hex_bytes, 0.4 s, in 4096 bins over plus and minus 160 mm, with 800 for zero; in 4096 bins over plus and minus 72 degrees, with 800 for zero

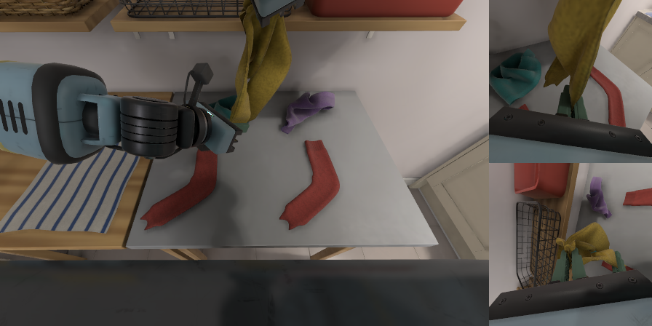R 22 91 326, 8 67 74, 42 65 -64, 7. L -7 306 307, 59 57 57, 70 -1 -71, 3. Base. Head 0 56. Camera 467, 0 83 56, 100 0 0

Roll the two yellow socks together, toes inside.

7F384B7A984378C788EF17BF7947CF6A17F58EEFB8800800800800800
